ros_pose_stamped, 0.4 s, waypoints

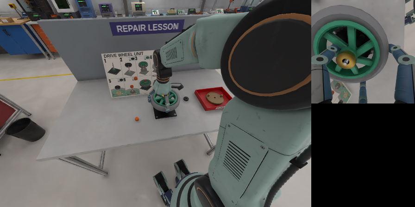R 396 -40 112, -1 0 -100, -43 90 0, 122, tips 0 -70 149, 59 34 148, -60 34 147. Base. Camera 51 175 556, 59 -30 -75, -45 -89 0
pose: {position: {x: 0.3959, y: -0.0396, z: 0.1117}, orientation: {x: 0.220, y: -0.976, z: -0.001, w: 0.004}}
gripper: {position: 0.1219}
thumb: {thumb_x: 0.0000, thumb_y: -0.0696, thumb_z: 0.1485}
index: {index_x: 0.0590, index_y: 0.0339, index_z: 0.1479}
middle: {middle_x: -0.0603, middle_y: 0.0340, middle_z: 0.1471}
base: {forward: 0.0000, left: 0.0000, turn_left: 0.000}

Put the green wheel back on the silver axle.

pose: {position: {x: 0.3959, y: -0.0396, z: 0.1057}, orientation: {x: 0.225, y: -0.974, z: 0.005, w: 0.001}}
gripper: {position: 0.1077}
thumb: {thumb_x: -0.0010, thumb_y: -0.0446, thumb_z: 0.1495}
index: {index_x: 0.0200, index_y: 0.0149, index_z: 0.1459}
middle: {middle_x: -0.0193, middle_y: 0.0090, middle_z: 0.1441}
base: {forward: 0.0004, left: 0.0004, turn_left: 0.000}
